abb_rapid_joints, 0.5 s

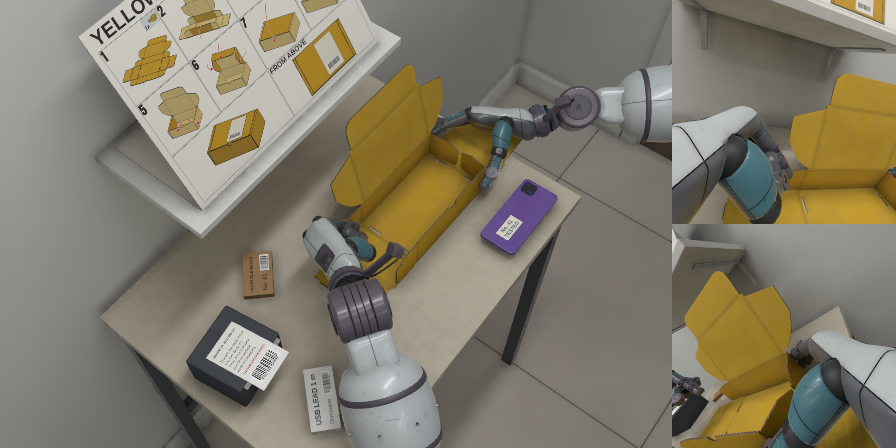R joints 92 60 -70 99 129 -15 19, 816 -151 36, 2 95 -32, 100 -2 0, 119, tips 23 -12 151, 31 138 149, 7 137 150. L joints 71 28 -16 108 47 -70 52, 844 116 101, 17 -70 -69, -99 -13 -11, 0, tips 29 -55 100, 26 -60 154, 8 -55 93. Torso joints 283. Base. Camera 323 662 1338, 38 -37 -85, -75 -66 -5
T_ROB_R: MoveAbsJ [92.0,59.6,-69.6,99.3,128.9,-14.9,19.3], vmax, fine, tool0;
T_ROB_R: g_MoveTo 119.0;
T_ROB_R: Set_thumb [22.8,-12.2,151.1];
T_ROB_R: Set_index [30.8,137.5,148.8];
T_ROB_R: Set_middle [6.9,136.9,150.4];
T_ROB_L: MoveAbsJ [71.3,27.6,-16.1,107.8,47.2,-69.9,51.7], vmax, fine, tool0;
T_ROB_L: g_MoveTo 0.0;
T_ROB_L: Set_thumb [29.2,-54.7,99.7];
T_ROB_L: Set_index [26.0,-60.3,153.9];
T_ROB_L: Set_middle [8.3,-54.5,93.4];
Set_torso [282.6];
Set_base [0.0,0.0,0.0];

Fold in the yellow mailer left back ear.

T_ROB_R: MoveAbsJ [91.4,59.2,-68.9,98.7,129.3,-15.6,18.5], vmax, fine, tool0;
T_ROB_R: g_MoveTo 113.9;
T_ROB_R: Set_thumb [17.9,13.4,154.0];
T_ROB_R: Set_index [29.7,124.7,153.2];
T_ROB_R: Set_middle [6.8,123.8,152.8];
T_ROB_L: MoveAbsJ [76.3,26.8,-18.0,90.1,59.1,-69.3,37.0], vmax, fine, tool0;
T_ROB_L: Set_thumb [29.2,-55.3,99.8];
T_ROB_L: Set_index [26.1,-59.4,153.7];
T_ROB_L: Set_middle [8.1,-54.2,93.4];
Set_base [-0.2,0.0,0.1];
